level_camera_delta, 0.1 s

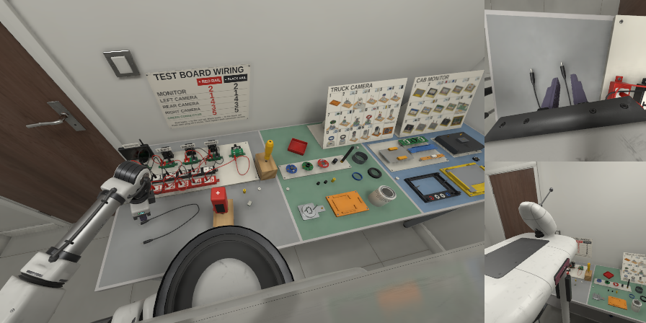R -363 596 219, -27 95 -14, -47 -1 88, 22. Base. Head -11 52. Camera 653, 0 79 61, 100 0 0

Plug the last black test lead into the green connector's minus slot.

R497505497 B500500500 E500500
